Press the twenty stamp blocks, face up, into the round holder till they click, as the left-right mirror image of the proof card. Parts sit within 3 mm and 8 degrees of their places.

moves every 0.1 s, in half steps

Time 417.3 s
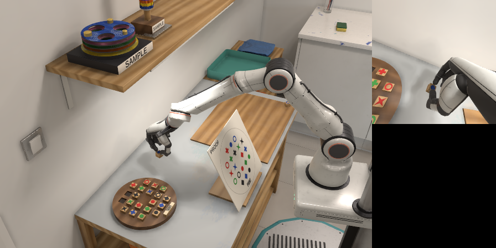C537 R462779565503600494426507567008t524544655i525585657m509562597r486559587l470557579e577660534

R424500396497484501500
R424504396497484501500
R426508400496484502500
R430510402496484502500
R436512411497486501500
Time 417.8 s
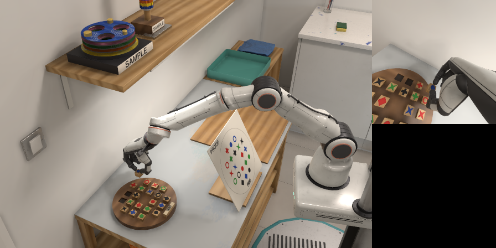C537 R441781537506600493417509555008t524544655i525585657m509562597r486559587l470557579e565672524

R442516424497488501500
R456520443496492502500
R470522462498494503500t501503499r499500499l500500499
R484520480
R493516493499498502500
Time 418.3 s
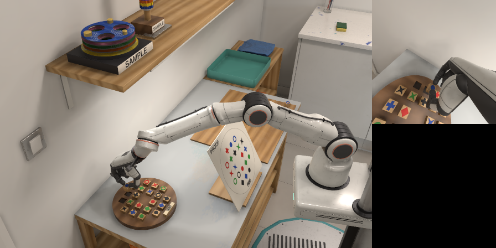C537 R432787524506600492414509550009t525544655i526584657m509562597r486558586l469557578e558685519

R499508502
hold
hold
R502496501499500502500
hold
